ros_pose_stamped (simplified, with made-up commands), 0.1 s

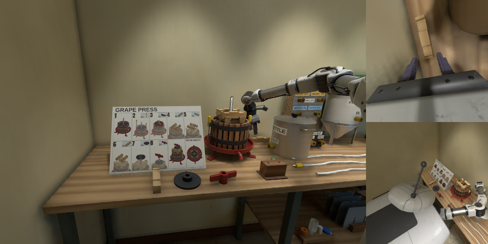R 886 -60 84, 16 -34 -93, -99 -1 -17, 49. Base. Camera -55 523 407, 96 -14 -26, -14 -99 1
pose: {position: {x: 0.8864, y: -0.0602, z: 0.0838}, orientation: {x: 0.687, y: -0.701, z: 0.182, w: 0.064}}
gripper: {position: 0.0492}
base: {forward: 0.0000, left: 0.0000, turn_left: 0.000}

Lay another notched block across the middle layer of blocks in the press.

pose: {position: {x: 0.8878, y: -0.0660, z: 0.0616}, orientation: {x: 0.688, y: -0.701, z: 0.176, w: 0.064}}
